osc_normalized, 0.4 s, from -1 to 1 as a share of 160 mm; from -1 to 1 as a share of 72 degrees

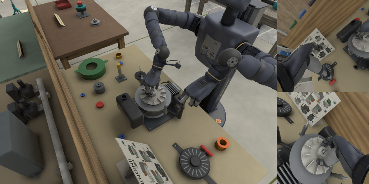R 559 68 921, 1 0 -100, 88 48 1, 51, tips 15 14 124, 24 79 125, 6 79 125, -10 41 63, -22 39 57. L 521 300 1073, 0 0 -100, -100 3 0, 96, tips 15 12 123, 23 -106 124, 6 -106 125, -10 -40 66, -21 -39 60. Base. Camera 880 588 1639, -26 -59 -76, -89 45 -4

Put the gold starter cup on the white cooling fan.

[-0.004, -0.099, 0.289, 0.000, 0.000, 0.007, -0.31, -0.001, -0.039, 0.000, 0.000, 0.051, 0.000, 0.000, 0.051, 0.000, 0.000, -0.008, 0.007, 0.004, -0.002, 0.006, 0.000, 0.000, 0.000, 0.000, 0.000, 0.000, -1.00, 0.000, 0.000, 0.000, 0.000, 0.000, 0.000, 0.000, 0.000, 0.000, 0.000, 0.000, 0.000, 0.000, 0.000, 0.000, 0.000, 0.000, 0.000]
